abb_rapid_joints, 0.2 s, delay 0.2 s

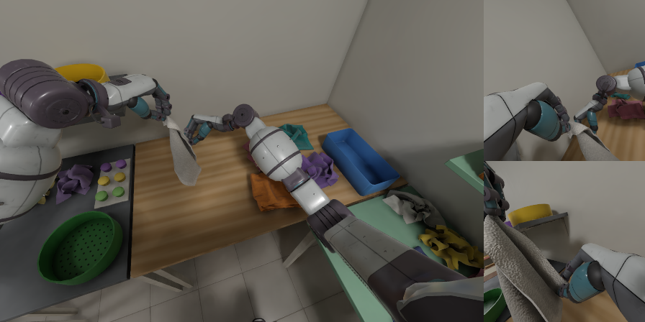R joints 49 12 -30 85 78 -63 3, 697 138 163, -38 70 -61, 80 58 17, 0, tips 22 50 154, 32 66 155, 4 59 154. L joints 48 49 -22 133 48 -72 24, 624 169 354, 31 -16 -94, -82 45 -35, 0, tips 25 -57 152, 30 -76 153, 8 -66 156. Torso joints 526. Base. Head -7 51. Camera 156 -9 695, 62 -8 -78, -12 -99 0
T_ROB_R: MoveAbsJ [48.7,12.0,-30.4,85.4,77.9,-62.7,3.2], vmax, fine, tool0;
T_ROB_R: g_MoveTo 0.0;
T_ROB_R: Set_thumb [21.8,49.7,154.0];
T_ROB_R: Set_index [31.6,65.9,155.5];
T_ROB_R: Set_middle [3.7,58.8,153.9];
T_ROB_L: MoveAbsJ [48.1,49.0,-21.6,132.7,48.2,-72.2,23.8], vmax, fine, tool0;
T_ROB_L: g_MoveTo 0.0;
T_ROB_L: Set_thumb [24.6,-56.9,151.6];
T_ROB_L: Set_index [30.2,-75.6,153.4];
T_ROB_L: Set_middle [7.9,-65.7,155.7];
Set_torso [525.6];
Set_base [0.0,0.0,0.0];
Set_head [-7.0,51.2];

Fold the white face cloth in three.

T_ROB_R: MoveAbsJ [48.1,13.7,-30.0,88.2,76.2,-62.2,4.8], vmax, fine, tool0;
T_ROB_R: g_MoveTo 0.5;
T_ROB_R: Set_thumb [25.5,86.9,136.5];
T_ROB_R: Set_index [28.1,40.8,143.7];
T_ROB_R: Set_middle [6.8,48.7,148.3];
T_ROB_L: MoveAbsJ [48.5,49.0,-21.8,131.9,48.8,-72.3,23.4], vmax, fine, tool0;
T_ROB_L: Set_thumb [25.7,-86.1,136.7];
T_ROB_L: Set_index [29.4,-58.2,146.8];
T_ROB_L: Set_middle [7.2,-51.2,147.6];
Set_base [-0.1,0.1,0.0];
